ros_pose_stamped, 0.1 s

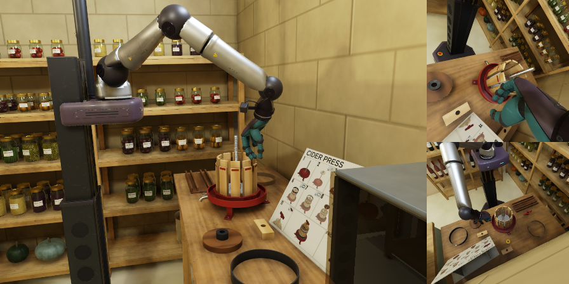R 534 -235 255, 17 -15 -97, -43 88 -21, 18, tips 15 30 124, 23 63 125, 6 63 125, -10 40 66, -21 39 60. Base. Camera 199 -1204 515, 19 96 -20, 98 -20 -3
pose: {position: {x: 0.5340, y: -0.2347, z: 0.2554}, orientation: {x: -0.228, y: 0.967, z: -0.094, w: 0.068}}
gripper: {position: 0.0183}
thumb: {thumb_x: 0.0148, thumb_y: 0.0301, thumb_z: 0.1243}
index: {index_x: 0.0235, index_y: 0.0633, index_z: 0.1251}
middle: {middle_x: 0.0063, middle_y: 0.0633, middle_z: 0.1251}
ring: {ring_x: -0.0101, ring_y: 0.0399, ring_z: 0.0663}
little: {little_x: -0.0214, little_y: 0.0391, little_z: 0.0600}
base: {forward: 0.0000, left: 0.0000, turn_left: 0.000}

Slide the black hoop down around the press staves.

pose: {position: {x: 0.5147, y: -0.3058, z: 0.2531}, orientation: {x: -0.103, y: 0.980, z: -0.164, w: 0.047}}
gripper: {position: 0.0181}
thumb: {thumb_x: 0.0149, thumb_y: 0.0297, thumb_z: 0.1243}
index: {index_x: 0.0240, index_y: 0.0631, index_z: 0.1256}
middle: {middle_x: 0.0064, middle_y: 0.0632, middle_z: 0.1252}
ring: {ring_x: -0.0101, ring_y: 0.0399, ring_z: 0.0664}
little: {little_x: -0.0212, little_y: 0.0392, little_z: 0.0601}
